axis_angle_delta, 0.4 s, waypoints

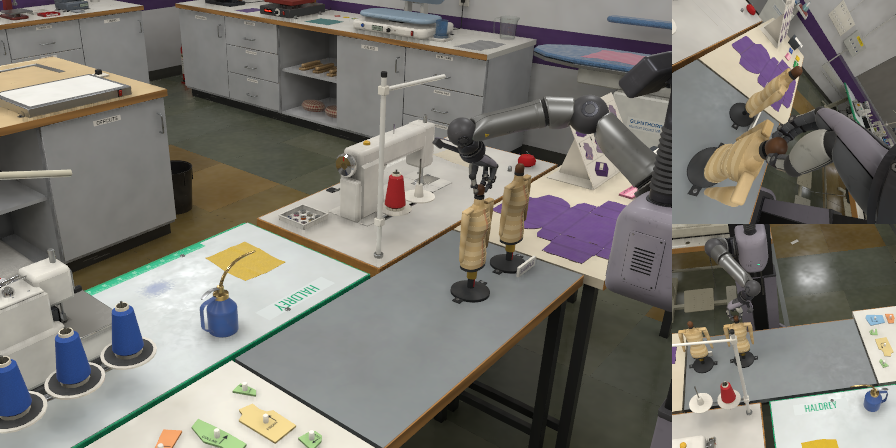R 535 -122 1077, 0 0 -100, -25 -97 0, 17, tips 11 23 104, 21 52 105, 6 54 105, -8 34 48. Base. Camera -314 1421 1795, 59 -68 -43, -75 -66 0

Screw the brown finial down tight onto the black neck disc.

position: 0.0 0.1 0.0; rotation: 0.00 0.00 -1.00 13.7; gripper: 0.3; thumb: 0.7 2.3 -0.9; index: -0.3 -1.3 -0.5; middle: -0.1 -1.3 -0.6; ring: -0.1 0.2 -0.1
base: 0.0 0.0 0.0
